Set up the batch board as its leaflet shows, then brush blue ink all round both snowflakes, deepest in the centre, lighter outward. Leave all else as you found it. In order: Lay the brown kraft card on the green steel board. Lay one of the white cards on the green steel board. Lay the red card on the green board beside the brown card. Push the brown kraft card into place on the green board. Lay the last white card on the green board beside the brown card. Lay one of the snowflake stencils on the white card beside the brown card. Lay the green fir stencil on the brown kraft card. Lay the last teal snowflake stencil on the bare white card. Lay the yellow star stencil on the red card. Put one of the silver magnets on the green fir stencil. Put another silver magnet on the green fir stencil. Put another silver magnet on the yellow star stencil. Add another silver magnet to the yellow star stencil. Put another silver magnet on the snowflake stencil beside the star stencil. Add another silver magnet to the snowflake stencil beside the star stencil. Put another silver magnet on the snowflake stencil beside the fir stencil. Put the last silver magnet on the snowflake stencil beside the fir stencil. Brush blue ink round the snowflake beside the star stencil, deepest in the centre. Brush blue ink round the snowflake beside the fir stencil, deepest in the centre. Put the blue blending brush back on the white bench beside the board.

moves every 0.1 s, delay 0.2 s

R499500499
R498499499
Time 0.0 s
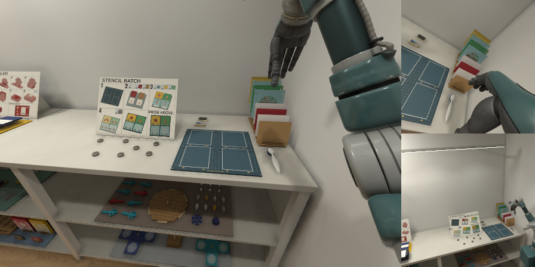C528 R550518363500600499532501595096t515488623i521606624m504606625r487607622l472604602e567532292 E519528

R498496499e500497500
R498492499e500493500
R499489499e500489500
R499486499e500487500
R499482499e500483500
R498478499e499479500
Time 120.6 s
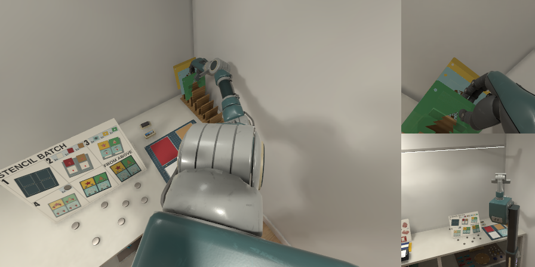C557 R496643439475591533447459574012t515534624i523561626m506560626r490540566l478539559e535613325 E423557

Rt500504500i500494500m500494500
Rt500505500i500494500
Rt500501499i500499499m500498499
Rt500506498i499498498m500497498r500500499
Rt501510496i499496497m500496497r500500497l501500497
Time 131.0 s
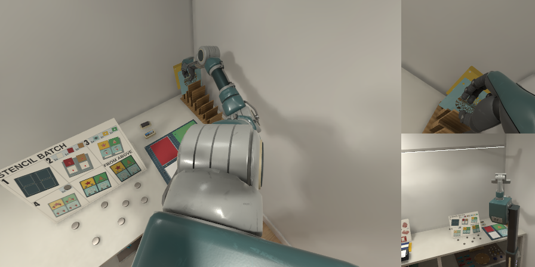C557 R489636431487598514441481579019t515530624i524564626m507564625r490541566l478539560e538608330 E423557

R504487528512502507500
R502493514
hold
R500499499501500500500
hold
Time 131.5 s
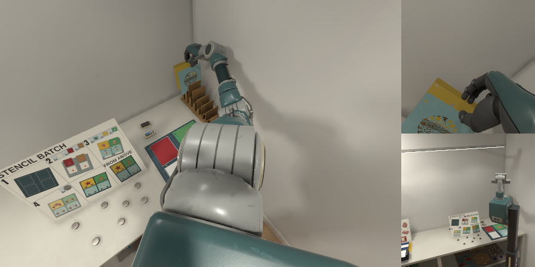C557 R491629447476591533447459574019t515530624i524564626m507564625r490541566l478539560e533605334 E423557

hold
R499507500
R498515501
R498518501
R499516499
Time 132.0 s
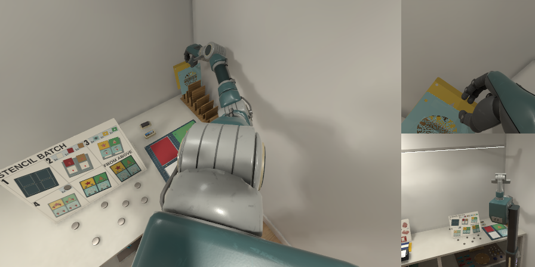C557 R490631447476591533447459574019t515530624i524564626m507564625r490541566l478539560e532605334 E423557

R500514498
R501513497499500500500
R501507497
hold
R500499498
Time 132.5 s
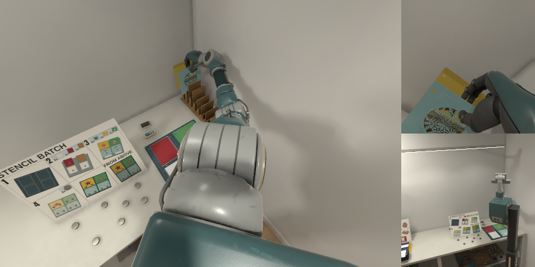C557 R490639448476591533447459574019t515530624i524564626m507564625r490541566l478539560e530607334 E423557

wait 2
Rt500504501i500494500m500496501
hold
Rt500505500i500494500m500495500
Rt500506500i500494500m500494500
Rt500506500i500494500m500494500
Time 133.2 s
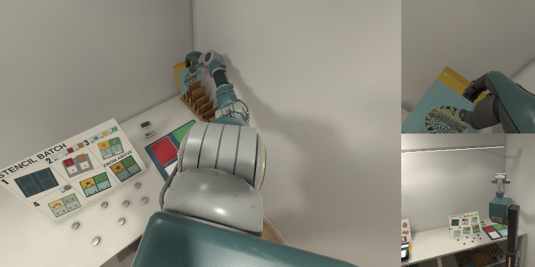C557 R490639447476591533447459574012t515533625i524559626m507561626r490541566l479539560e530607334 E423557

Rt500505500i500493500m500494500
Rt500506499m500494499
Rt501505498i499497498m499498498r500500499
Rt501509496i498495497m499498498r500500497l500501498
Rt502513495i498494497m499497498l501500497
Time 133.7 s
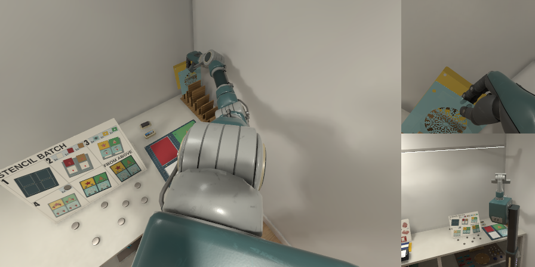C557 R490639447476591533447459574000t515538625i525554627m507552626r490541566l478539560e530607334 E423557

R500494497i499495498m500496498r500500497l501501497
R502485495r500500497l501501498
R506477489r500500497l501500498
R511474483r500500497l500500498
R514473480
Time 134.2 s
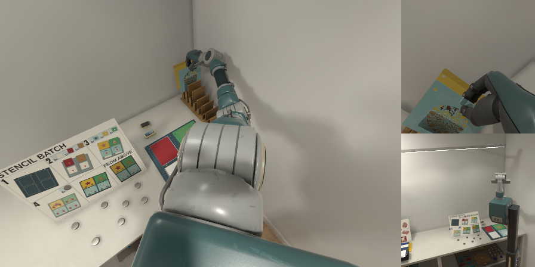C557 R491636446476591533447459574000t515540624i524552625m506552625r490541562l479540556e531607334 E423557

R513470481t501510497r500500497l500500498
R510464484
R507458488500499500500r500501498l500501498
R502462483499499499500
R496476469496499497500
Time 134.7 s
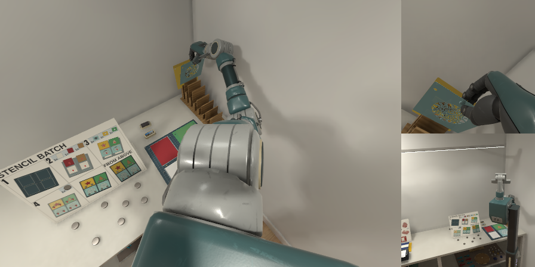C557 R496622439476591533447459574000t515541624i524552625m506552624r491540558l479540553e539608329 E423557

R491494453494500495500i498495498r499501499l500501499
R488506442492500494500
R485513437490500493500
R485517437489500493500i499495498r500501499
R485521439488500492500
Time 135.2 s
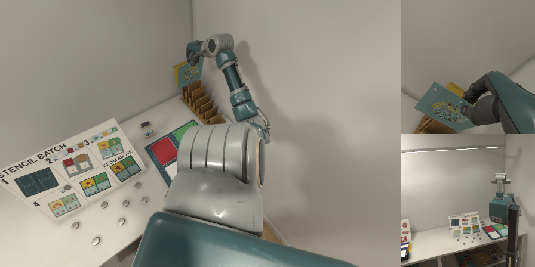C557 R494614419482595525444469577000t515541624i523552625m506552624r490542557l478542551e546610323 E423557

R486525440487500491500
R486528440486499489500
R487531441484499489500
R487532442484500489500
R487533443484500489500
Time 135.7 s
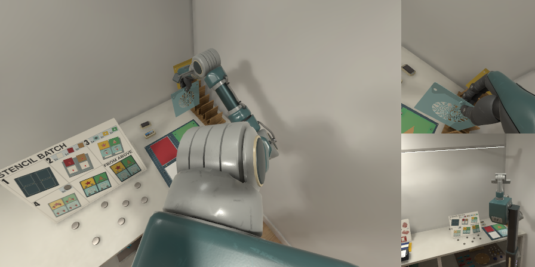C557 R487625388497600505441495581000t515541624i523552625m506552624r490543556l478542551e550615312 E423557

R486533443484500488500
R487534444484500488500
R487533444484500489500
R488533444484500489500
R488533443484500489500
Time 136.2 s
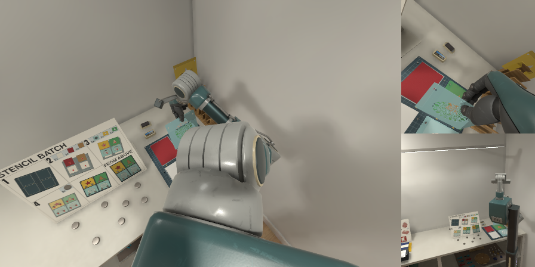C557 R482642359517596478444528578000t515541624i523552625m506552624r490543556l478542551e551618307 E423557

R488533443484500489500e492506498
R488535449484499489500e497496513
R490540458484500488500e495492521
R494540472485500488500e491492523
R496535485487500490500t500510497e488496518
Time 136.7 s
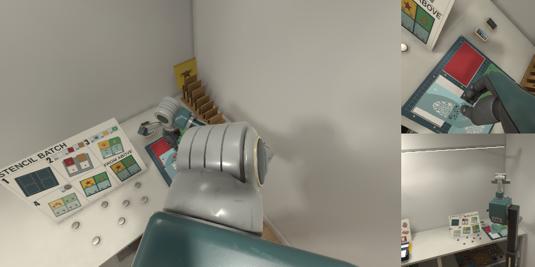C557 R477658331534581453452558566000t515541624i523552625m506552624r490543556l478542551e547620307 E423557

R498524495491500494500e490498511
R499511499
hold
hold
hold
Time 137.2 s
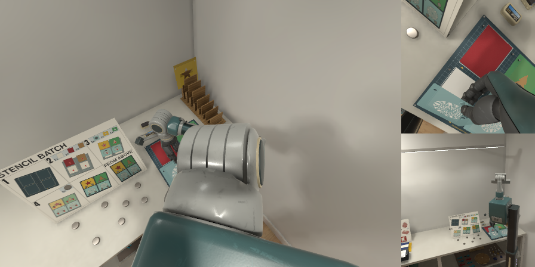C557 R476671325544568441460573555000t514541624i523552625m506552624r490543556l478542551e543619314 E423557

hold
R500500499
hold
R500501499
hold
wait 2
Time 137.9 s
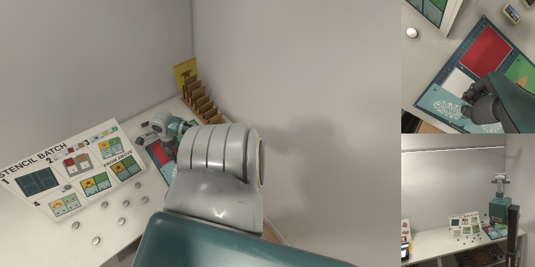C557 R476671325543568441460573555000t514541624i523552625m506552624r490543556l478542551e543619314 E423557

R502496498501502498500e501497504
R504495496502503496500e503494508
R504501497e504492511
R502509498e502495507
R498513503
R495514506
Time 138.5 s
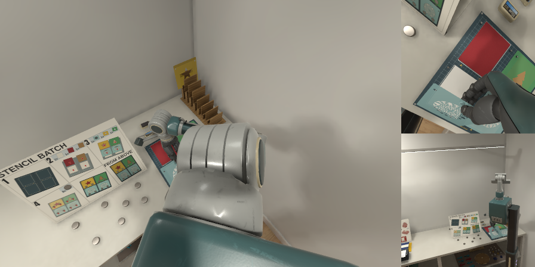C557 R477670324544568441464573557000t514541624i523552625m506553624r490543556l478542551e544617316 E423557

R494514508
R494514508
R494514507
R494515507
R495515506
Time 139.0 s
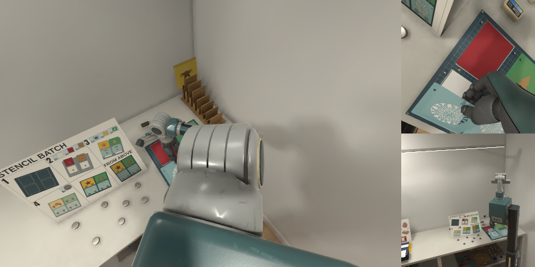C557 R475677327544567441464574557000t514541624i523552625m506553625r490543556l478542551e541617317 E423557

R496515505
R496515505
R497515504
R498510502
hold
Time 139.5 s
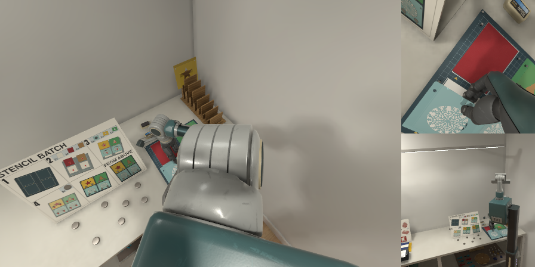C557 R472685331544567441464574557000t514541624i523552625m507553625r490543556l478542551e536619318 E423557

hold
R500499499
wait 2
Rt501508497i499496499m499497499
Rt500503499i500499500m500499500
Rt500499500i500500499m500501500
Rt500499500i500501499
Rt500498500i500502499m500502499
